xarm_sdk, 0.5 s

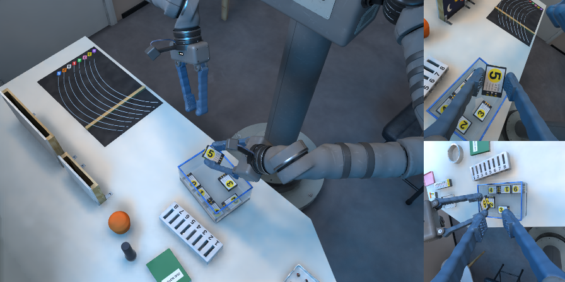R 539 7 283, 30 43 -85, -1 -89 -45, 26. L 567 100 191, 11 -76 -64, -93 -31 21, 34. Camera 944 436 1043, -40 -37 -84, -69 73 1
right.set_servo_cartesian([538.7, 7.2, 283.0, -152.2, -15.2, -8.7])
right.set_gripper_position(181)
left.set_servo_cartesian([566.9, 100.4, 191.0, 161.7, -47.8, -57.5])
left.set_gripper_position(230)

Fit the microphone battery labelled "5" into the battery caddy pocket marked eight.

right.set_servo_cartesian([571.3, 65.3, 234.6, -137.4, -18.9, -16.3])
left.set_servo_cartesian([571.8, 113.5, 200.2, 179.4, -68.6, -89.3])
left.set_gripper_position(189)
